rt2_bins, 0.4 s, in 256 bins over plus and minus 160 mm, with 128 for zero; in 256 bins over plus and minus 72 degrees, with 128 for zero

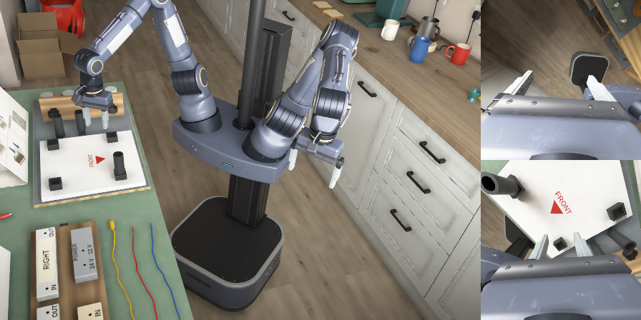R 416 -321 992, 1 0 -100, 36 -93 0, 50. L 356 416 1114, 0 0 -100, 0 -100 0, 110. Base. Camera 1268 657 1879, -69 -35 -63, -51 85 9

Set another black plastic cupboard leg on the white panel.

0 102 62 119 128 128 136 139 128 128 128 128 128 128 0 128 128 128
